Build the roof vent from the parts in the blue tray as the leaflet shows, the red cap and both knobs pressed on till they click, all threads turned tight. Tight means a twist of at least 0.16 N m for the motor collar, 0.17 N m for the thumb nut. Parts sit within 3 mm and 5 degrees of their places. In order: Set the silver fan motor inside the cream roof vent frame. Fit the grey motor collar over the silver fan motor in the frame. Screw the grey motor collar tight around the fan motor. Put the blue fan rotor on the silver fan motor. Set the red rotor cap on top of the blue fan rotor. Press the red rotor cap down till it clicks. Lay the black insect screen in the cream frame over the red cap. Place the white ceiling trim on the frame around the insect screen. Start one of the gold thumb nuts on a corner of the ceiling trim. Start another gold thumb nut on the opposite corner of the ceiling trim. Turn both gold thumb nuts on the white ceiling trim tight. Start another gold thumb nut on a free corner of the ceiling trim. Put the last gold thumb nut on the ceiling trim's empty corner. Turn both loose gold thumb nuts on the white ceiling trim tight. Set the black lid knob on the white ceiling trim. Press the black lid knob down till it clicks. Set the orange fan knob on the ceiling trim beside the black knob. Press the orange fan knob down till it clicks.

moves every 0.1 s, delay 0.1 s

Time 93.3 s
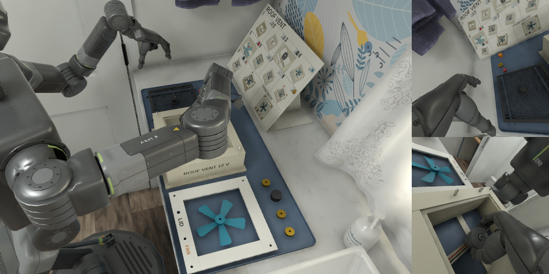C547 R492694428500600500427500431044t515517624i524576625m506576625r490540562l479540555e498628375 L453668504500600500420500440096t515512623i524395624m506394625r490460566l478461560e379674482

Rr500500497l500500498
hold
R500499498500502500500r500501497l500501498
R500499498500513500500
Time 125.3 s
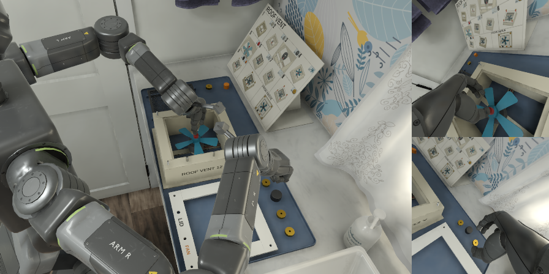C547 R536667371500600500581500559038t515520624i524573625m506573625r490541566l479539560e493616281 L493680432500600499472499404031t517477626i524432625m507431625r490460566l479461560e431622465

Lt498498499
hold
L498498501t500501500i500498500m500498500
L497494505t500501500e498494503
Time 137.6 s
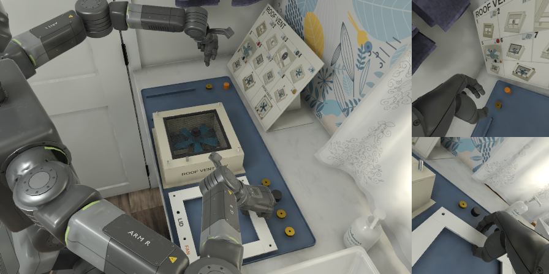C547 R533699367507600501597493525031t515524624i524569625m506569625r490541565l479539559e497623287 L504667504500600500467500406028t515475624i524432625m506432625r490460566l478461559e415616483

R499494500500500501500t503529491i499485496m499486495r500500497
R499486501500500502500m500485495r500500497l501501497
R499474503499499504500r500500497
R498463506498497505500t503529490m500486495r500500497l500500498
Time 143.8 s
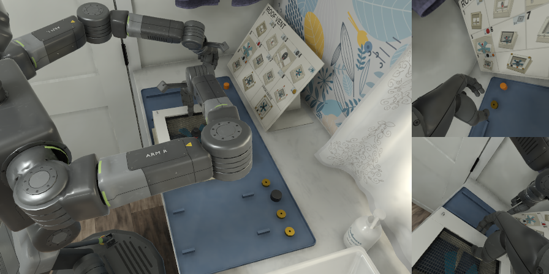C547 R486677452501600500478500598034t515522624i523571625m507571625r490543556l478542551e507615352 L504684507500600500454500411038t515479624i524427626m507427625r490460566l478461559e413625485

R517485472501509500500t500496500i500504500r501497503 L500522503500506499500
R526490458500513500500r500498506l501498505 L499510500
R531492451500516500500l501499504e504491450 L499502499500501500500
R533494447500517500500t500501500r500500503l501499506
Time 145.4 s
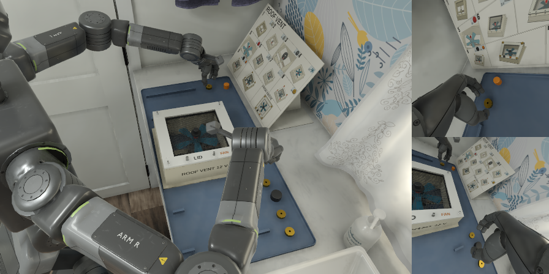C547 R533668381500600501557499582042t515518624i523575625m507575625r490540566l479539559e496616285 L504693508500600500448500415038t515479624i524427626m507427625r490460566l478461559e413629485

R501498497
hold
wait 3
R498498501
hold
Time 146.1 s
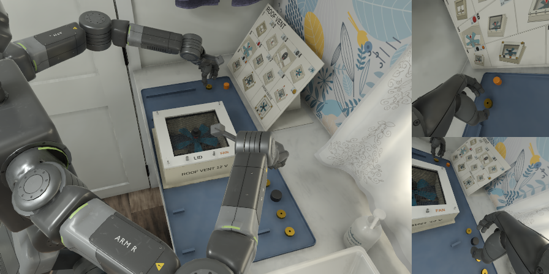C547 R534667379500600500559500581042t515518624i523575625m507575625r490540566l479539559e496617284 L504693508500600500448500415038t515479624i524427626m507427625r490460566l478461559e413629485

hold
R498499501
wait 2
L498507499
L498515499500500499500
L498518499
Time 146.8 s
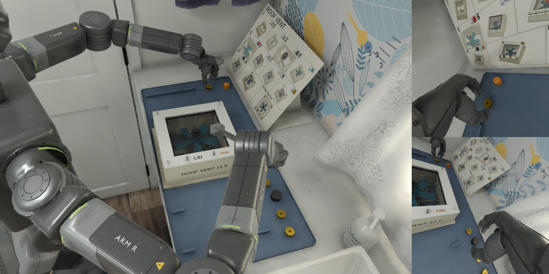C547 R534667380500600501559500581042t515518624i523575625m507575625r490540566l479539559e496616285 L504695508500600500448500415038t515479624i524427626m507427625r490460566l478461559e413631485

L499514500
L499508499
hold
hold
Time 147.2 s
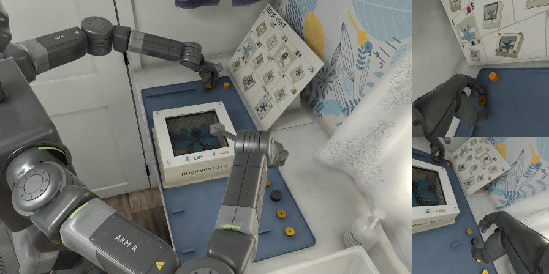C547 R534667380500600500559500581042t515518624i523575625m507575625r490540566l479539559e496616285 L504700508500600500448500414038t515479624i524427625m507427625r490460566l478461559e413633484

hold
Lt500496500i500503500m500503500
Lt500494500i500505500m500505500
Li500505500m500505500
Lt500495500i500506500m500505500
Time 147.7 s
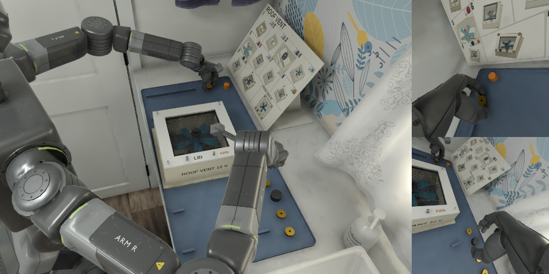C547 R534667380500600501559500581042t515518624i523575625m507575625r490540566l479539559e496616285 L504700508500600500448500415028t515475624i524431626m506432625r490460566l478461559e413633484

Lt500496500i500505500m500505500
Lt500496500i500506500m500505500
Lt500496500i500506500m500505500
Lt500501500i500501500m500503500
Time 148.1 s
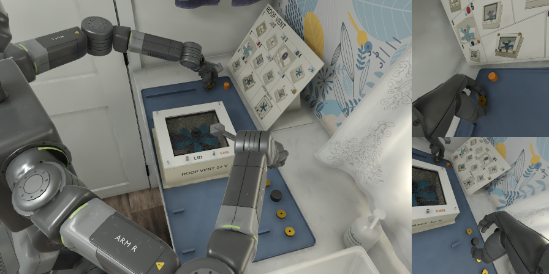C547 R534667380500600501559500581042t515518624i523575625m507575625r490540566l479539559e496616285 L504700508500600500448500415019t515471625i524437626m507437626r490460566l478461559e413633484

Lt501495499i499502499m500502499
Lt501489497i499504498m500503498r500500497l501499498
L498498500t501485496i499506498m499505498
L497491499m499505498r500500497l501499497
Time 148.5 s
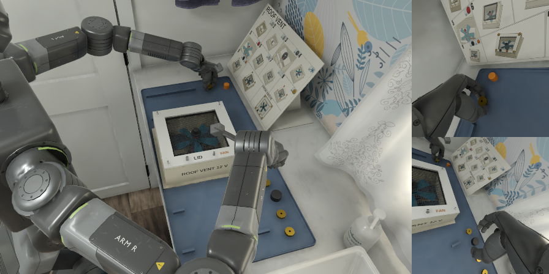C547 R534667380500600501559500581042t515518624i523575625m507575625r490540566l479539559e496616285 L504700507500600500448500415018t515470624i524437625m506438625r490460564l479460558e413633485

L495483496i499507498m500506498r500500497
L487477485500501500500l500500498e488484511
Re500496500 L478476472r500500497l500500498e481481515
R498498500 L470477462500502500500e478481516
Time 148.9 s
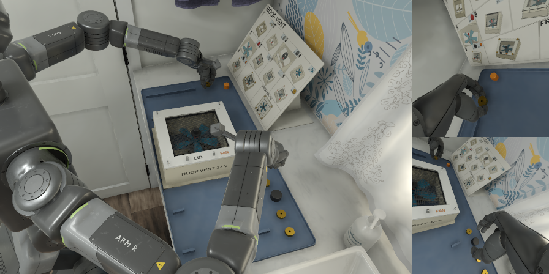C547 R534667380500600501559500581042t515518624i523575625m507575625r490540566l479539559e496616285 L500692502500600500447500415017t515470624i524437625m507438625r490460561l479460555e408627489

L467479457r500499497l500499498
L466481455499502500500
L466481454499502501500r500499498l500499498
L466481455e490488505
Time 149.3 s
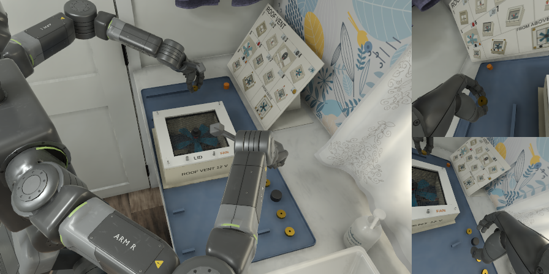C547 R534667380500600500559500581042t515518624i523575625m507575625r490540566l479539559e496615285 L487684484501600500445501416017t515470624i524438625m507438625r490459558l478459553e400622494

L466480454500502501500r500499498l500499498e492486504
L465480454e497486501
L465481455499502501500e500489499
L466479455e503488498
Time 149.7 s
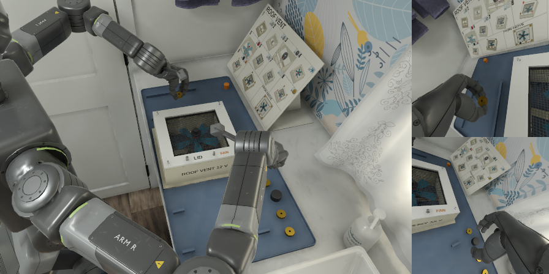C547 R534667380500600501559500581042t515518624i523575625m507575625r490540566l479539559e496616285 L473677465501600500443501418017t515470624i524438625m507438625r490458556l478458551e398617495

L467481456499502500500e506489495
L471484461500502500500
L475489467500502501500
L483496478
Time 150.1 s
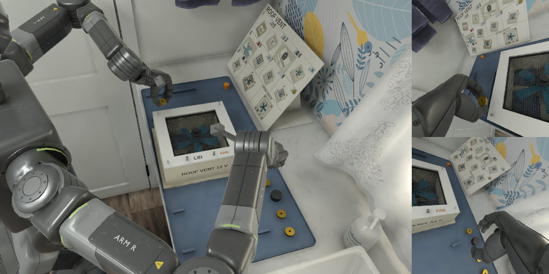C547 R534667380500600501559500581042t515518624i523575625m507575625r490540566l479539559e496616285 L462670449501600501441501419017t515470624i524438625m507438625r490458556l478458551e401613493

L490505488
L495506495
hold
hold
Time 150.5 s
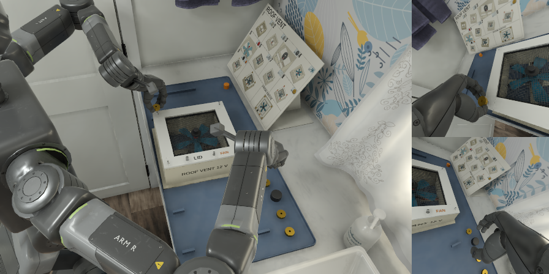C547 R534667380500600500559500581042t515518624i523575625m507575625r490540566l479539559e496616285 L460672446500600500441500419017t515470624i524438625m507438625r490458556l478458551e403614492

hold
L499503501
L499506501500500501500
L499507501
L499506500
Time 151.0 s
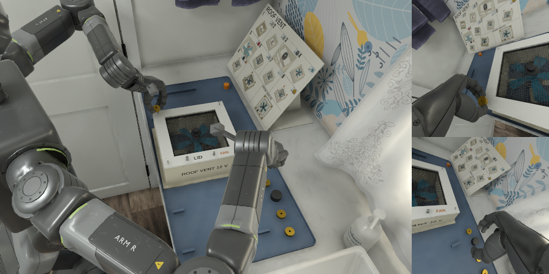C547 R534667380500600501559500581042t515518624i523575625m507575625r490540566l479539559e496616285 L460674446499600500441500419017t515470624i524438625m507438625r490458556l478458551e403616492

L499506500
L499505500
L499503500
hold
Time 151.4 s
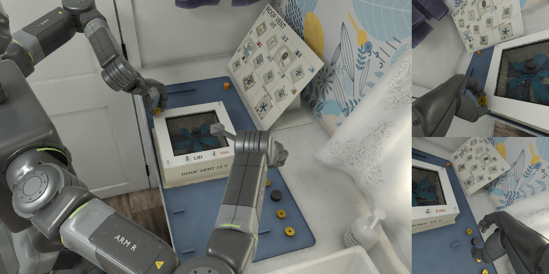C547 R534667380500600500559500581042t515518624i523575625m507575625r490540566l479539559e496616285 L460676446499600500441500419017t514470624i524438625m507438625r490458556l478458551e403617492

hold
L498500500500514500500
L498500500500530500500e473495513
L498500500500545499500
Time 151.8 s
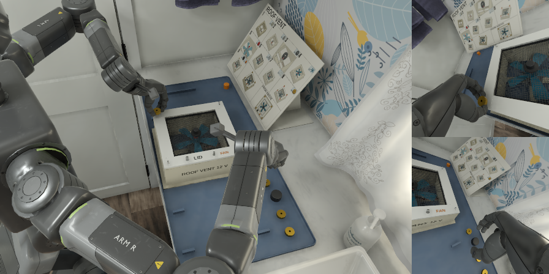C547 R534667380500600501559500581042t515518624i523575625m507575625r490540566l479539559e496616285 L460676446499600500431500427017t514470624i524438625m507438625r490458556l478458551e398616494

L498500500500552499500
L498500500500553500500e451498516
L498500500500551500500e460489510
L498500500499546500500
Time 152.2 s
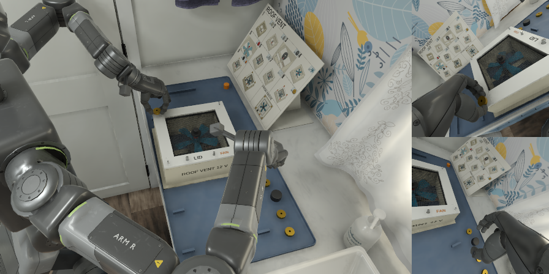C547 R534667380500600500559500581042t515518624i523575625m507575625r490540566l479539559e496615285 L460676446499600501401500489017t515470624i524437625m507438625r490458556l478458551e380614500

L498500499499540500500
L498500500499537500500
L499500500499536500500
L499500500500536500500e504502500
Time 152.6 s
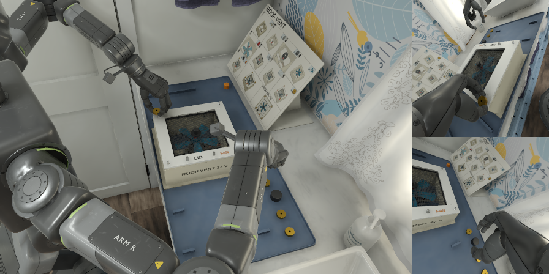C547 R534667380500600501559500581042t515518624i523575625m507575625r490540566l479539559e496616285 L460676446500600501410500544017t515470624i524437625m507438625r490458556l478458551e375613501

L499500500500537499500
L499500500500540500500
L499500500499546500500e524519496
L499500500500551500500
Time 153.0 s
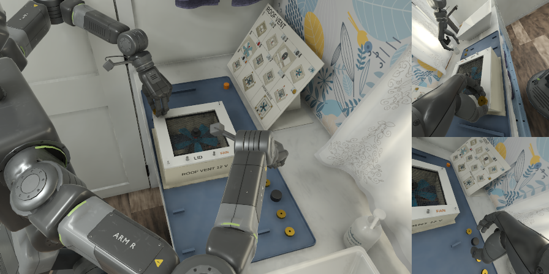C547 R534667380500600500559500581042t515518624i523575625m507575625r490540566l479539559e496615285 L460676446501600501446500584017t515470624i524438625m507438625r490458556l478458551e381618500

L498500500500555500500e540514488
L498499500500557500500
L499500500500557500500e547505479
L499500500500557500500
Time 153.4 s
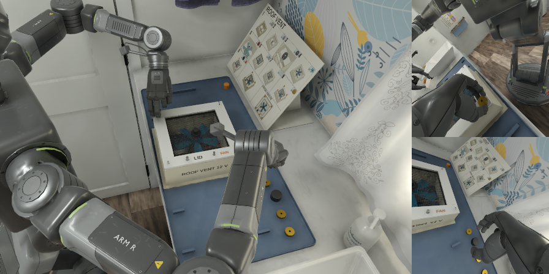C547 R534667380500600501559500581042t515518624i523575625m507575625r490540566l479539559e496616285 L460677446501600499519501598017t515470624i524438625m507438625r490458556l478458551e398623495

L498500500501557500500e545498473
L498500500501557500500
L498500500501557499500e536482472
Re500499500 L498500500501557499500e530470472
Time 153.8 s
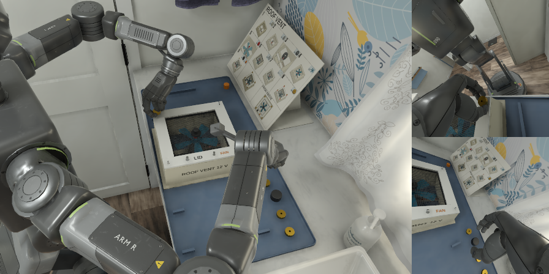C547 R534667380500600500559500581042t515518624i523575625m507575625r490540566l479539559e496615285 L460677446500600498584501555017t516470624i524438625m507439625r490458556l478458551e414620484

L498499500501557500500e523474476
L499499501501554500500
L499500501501547500500e511487486
L499500501501535499500e507479488
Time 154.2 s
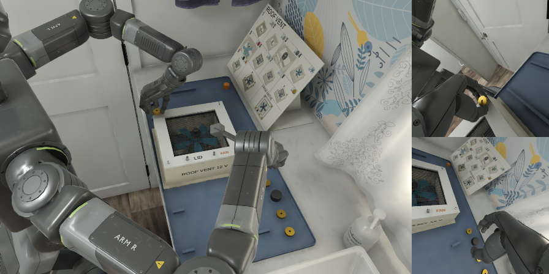C547 R534667380500600500559500581042t515518624i523575625m507575625r490540566l479539559e496615285 L460677446499600498598500482017t516470624i524437625m507439625r490458556l478458551e421612477

L499499500501519499500
hold
L499500501
hold
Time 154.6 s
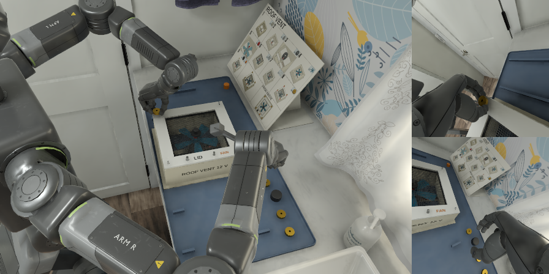C547 R534667380500600500559500581042t515518624i523575625m507575625r490540566l479539559e496615285 L460677446499600498591500459017t516470624i524437625m507439625r490458556l478458551e422608475

Rt500501500i500499500m500499500 Lt499489497i499506498m499504498r499499500
R502502495t500505500i500498500m500498500 Lt500495499i500503499m500502499r500499500
R507508490t500501500i500499500m500499500 Lt500501500i500499500m501500500r500501500
R514517480t500505499i500497499m500497499 L499498500500488500500i500499500m501499500r500501500
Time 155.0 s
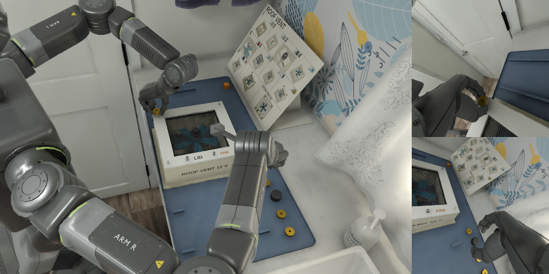C547 R535668378500600500558500581038t516521624i523574625m507574625r490540566l479539559e495616284 L460677446499600499591500459018t516470624i524437625m506438625r490457556l478458551e422608475

R520525472t499499500i501500500m500499500 L499496500500472500500t500502500i500498500m500498500
R525531465 L498495500500457500500t500502500i500498500m500498500e492503509
R528533462500501499500i500501501 L498494500500447499500t500504500i500495500m500495500e486503515
R528533462 L498495501500441500500t500504500m500495500r500501504l500501501e478502521
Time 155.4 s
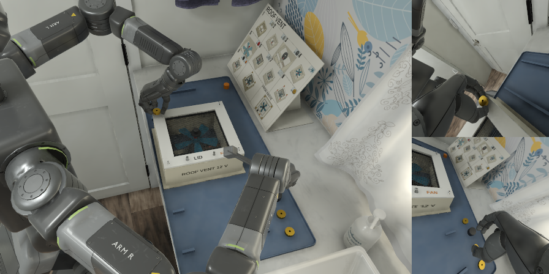C547 R544679367500600501559500581037t515521624i524573625m507573625r490540566l479539559e491621279 L460676446500600499600500502023t516473625i524434625m507436625r490458556l478458551e419610479

R525529465 L498497501499440500500t500502500l501502505e472503525
R519523473499500500500 L498498501499441500500r500501507l500502504
R513517480 L498499501499440500500t499500500l501502505e461500528
R507507490 L498498500499440500500r500500504l500501504
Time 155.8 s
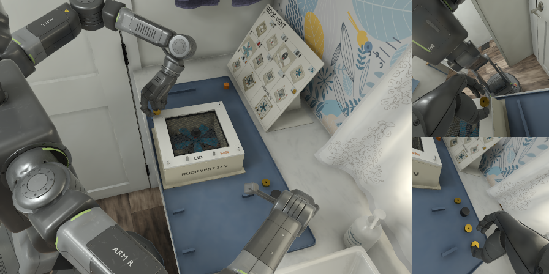C547 R554691354500600500559500581038t515520624i524573626m507573625r490540566l479539559e491623278 L460675446501600499565500576030t516476625i524431625m507431625r490460562l478460555e406611489

L498499500499440500500r500500502l501500504e453492524
L498500500499440500500r500500502l500500502
L498499500500440500500e454480514
L498499500500444499500
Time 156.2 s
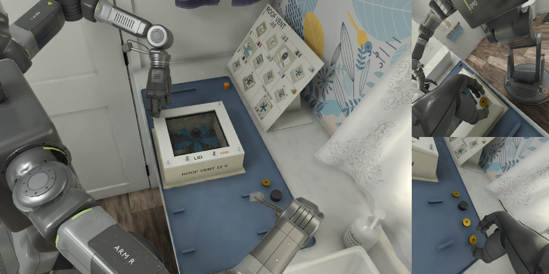C547 R555693352500600500559500581038t515520624i524573626m507573625r490540566l479539559e491623278 L460675446501600500486501599030t515476625i524431625m507431625r490460565l479461559e387606497

L498499499500450499500e475463497
L498499499499458499500
L499498499499470499500
L499499499499481500500
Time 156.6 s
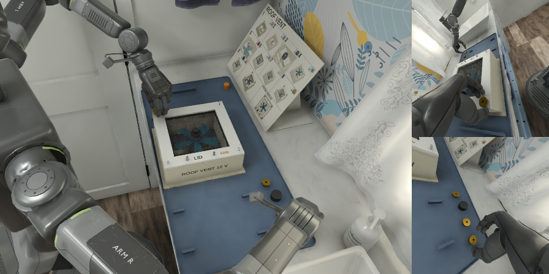C547 R555693352500600500559500581038t515520624i524573626m507573625r490540566l479539559e491623278 L460675446501600500428501569030t515476625i524431625m507431625r490460566l478461559e381591494

L499499500500487500500e507471484
L499499501500488500500
L499499501500488500500
L498500501500489500500e510475480
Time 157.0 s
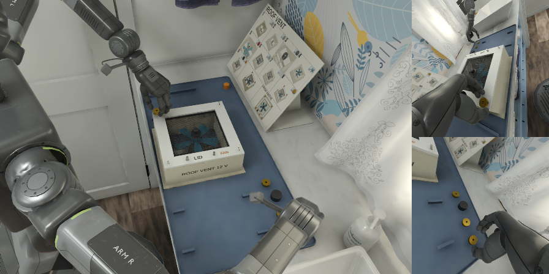C547 R555692352500600500559500581038t515520624i524573626m507573625r490540566l479539559e491622278 L460675445501600500415501553030t515476625i524431625m507431625r490460566l478461559e384579487

L498499501500489500500e505486488
L498499500500489500500e502494495
L499499500500488500500
L499499500500486501500
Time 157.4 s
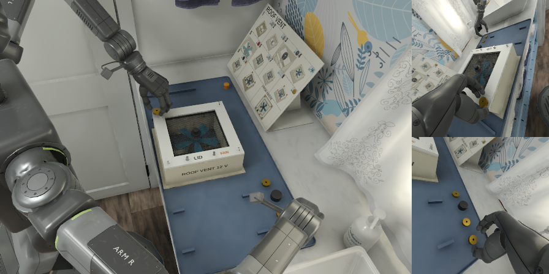C547 R555692352500600500559500581038t515520624i524573626m507573625r490540566l479539559e491622278 L459675445501600500408501540030t515476625i524431625m507431625r490460566l478461559e385576485

L499500501500477501500
L499499501500468500500
L501498501500461499500
L501498501500453499500e525510496
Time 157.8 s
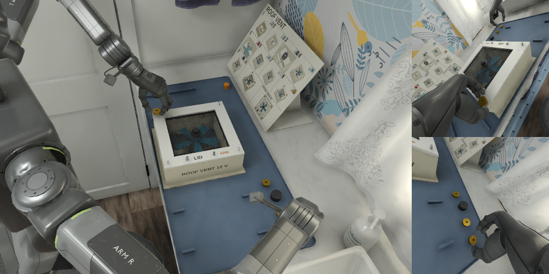C547 R555692352500600500559500581038t515520624i524573626m507573625r490540566l479539559e491622278 L459675446500600500400500505030t515476625i524431625m507431625r490460566l478461559e384587492

L500499500500445500500
L500501500500440500500e552497474
L499503500500440500500
L498504501500447501500e546500470
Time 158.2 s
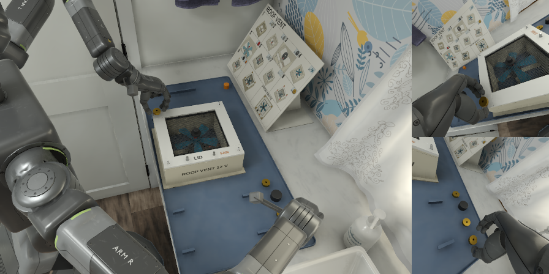C547 R555692352500600500559500581038t515520624i524573626m507573625r490540566l479539559e491622278 L460675445501600500424500435030t515476625i524431625m507431625r490460566l478461559e402588483

L497504501500456501500e536503474
L498502501500473501500e521502484
hold
hold
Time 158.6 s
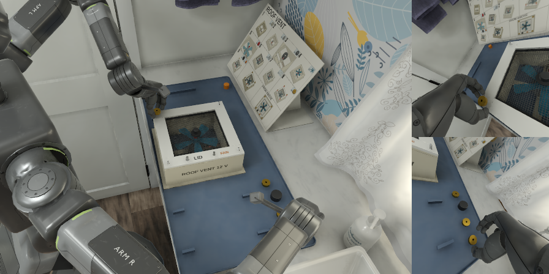C547 R556693352500600500559500581038t515520624i524573626m507573625r490540566l479539559e491622278 L460676446500600500467500406030t515476625i524431625m507431625r490460566l478461559e411589477

hold
hold
R499508500
R500516500
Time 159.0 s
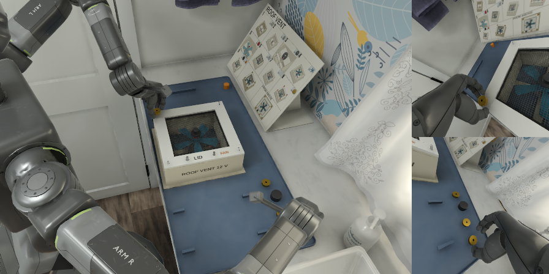C547 R555693352500600500559500581038t515520624i524573626m507573625r490540566l479539559e491623278 L460676446500600500467500406030t515476625i524431625m507431625r490460566l478461559e411589477

R499519500
R499514501501500499500
R499508501
hold
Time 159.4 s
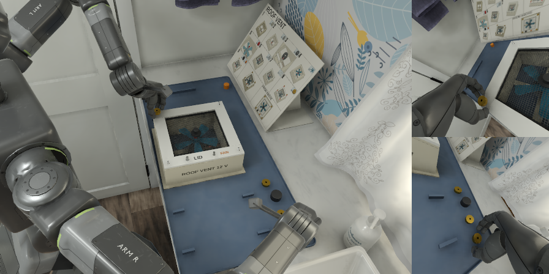C547 R556700352500600500559499581038t515520624i524573626m507573625r490540566l479539559e492624279 L460676446500600500467500406030t515476625i524431625m507431625r490460566l478461559e411589477

R498499500
hold
hold
Rt501505500i500494499m500495500
hold
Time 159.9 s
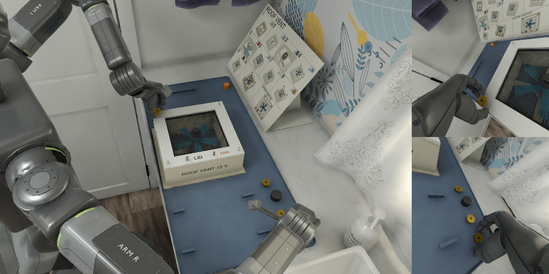C547 R556700352501600501559499581036t515521624i524572626m507572625r490540566l479539559e492624279 L460676446500600500467500406030t515476625i524431625m507431625r490460566l478461559e411589477

Ri500494500m500495500
Rt500504500i500496500m500495500
Rt500504500i500496500m500495500
Rt500504500i500495500m500495500
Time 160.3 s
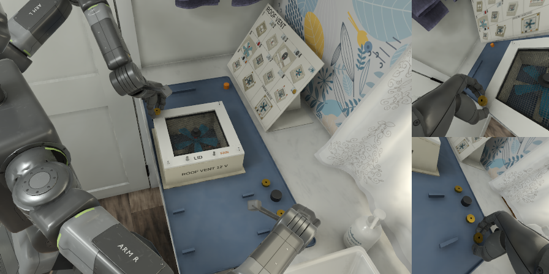C547 R555700352501600501559499581024t515526624i524565625m507565625r490540566l479539559e492624279 L460676445500600500467500406030t515476625i524431625m507431625r490460566l478461559e411589477

Rt500504500i500496500m500495500
Rt500505500i500495500m500495500
Rt500501500i500499500m500499500
Rt500507498i499498499m499498498r500500499l500500499
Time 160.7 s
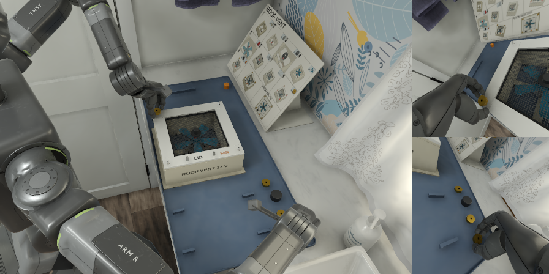C547 R556700352501600501559499581020t515527625i524561626m507561626r490540566l479539559e492624279 L460676446500600500467500406030t515476625i524431625m507431625r490460566l478461559e411589477

Rt501512497i499496499m499496498r500500497l500500497
Rt501514496i499495498m499494497l501500497
R499495501i499494498r500500497
R498486503500498500500t501513497i499493498m500493498r500500497l501501498
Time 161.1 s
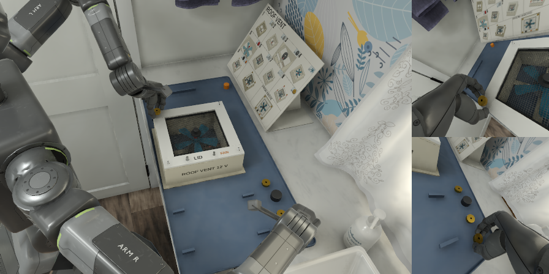C547 R555700352500600500559499581017t515529624i523561625m506561625r490540563l479539557e492624279 L460676445500600500467500406030t515476625i524431625m507431625r490460566l478461559e411589477

R494479510500491500500t501511497i499494498m500494498l501501498
R488476520500481500500t500509498i499495499m500495498r500500497l500500498
R483477528500473500500l500500498
R481479533500468500500r500501497l500500498
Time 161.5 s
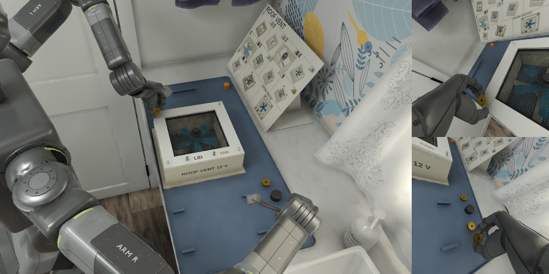C547 R552691359500600500539500592018t515529624i523561626m506561625r490540559l479540554e493623281 L460676445500600500467500406030t515476625i524431625m507431625r490460566l478461559e411589477

R480481535500466500500l500501498e516494521
R479482536500465500500
R480481535500465499500
R479482535500465500500r500501499l500501499
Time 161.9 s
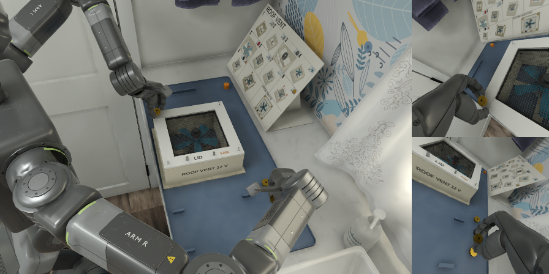C547 R544684373501600500491500600018t515528624i523561626m506561625r490541557l478541552e500621291 L460676446500600500467500406030t515476625i524431625m507431625r490460566l478461559e411589477

R479481535500465500500
R479482535500466500500
R479482535500466500500r499501499e516494544
R479482535500465500500e514492548
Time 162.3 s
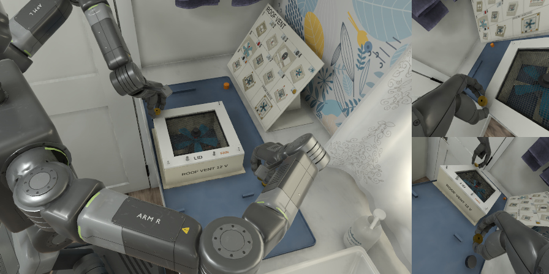C547 R535678387500600501445500584018t515528624i523561626m506561625r490542556l478542551e507620307 L460676446500600500467500406030t515476625i524431625m507431625r490460566l478461559e411589477

R479481535500465499500
R479482535500466500500
R480485532499468500500
R483490528499472500500
